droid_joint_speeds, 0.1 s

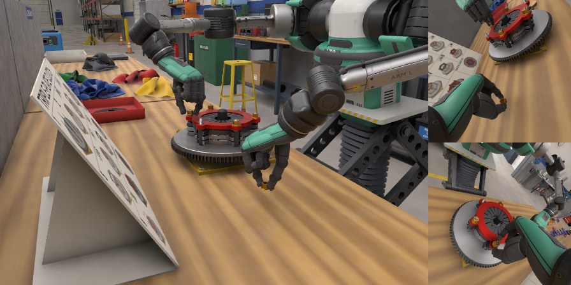R joints 97 20 -90 59 127 -93 -97, 520 -42 120, 0 2 -100, -74 68 2, 9, tips 15 30 125, 15 64 125, 7 44 74, -10 40 66, -21 39 59. L joints 110 76 -120 109 112 -41 -41, 468 256 38, 0 -1 -100, -51 86 -1, 1, tips 16 -36 124, 17 -59 126, 7 -45 62, -10 -42 56, -22 -42 51. Torso joints 230. Base. Camera 796 820 342, -35 -88 -32, -93 37 -1

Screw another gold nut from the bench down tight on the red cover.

[0.04, -0.86, -0.12, -1.03, -0.43, -1.12, -1.92, 0.90, 0.000, 0.000, 0.000, 0.000, 0.000, 0.000, 0.000, 0.000, 0.000, 0.000, 0.000, 0.000, 0.000, 0.000, 0.000, 0.01, 0.00, 0.00, 0.00, 0.00, 0.00, 0.01, 1.00, 0.000, 0.000, 0.000, 0.000, 0.000, 0.000, 0.000, 0.000, 0.000, 0.000, 0.000, 0.000, 0.000, 0.000, 0.000, -0.001, 0.000, 0.000, 0.00]
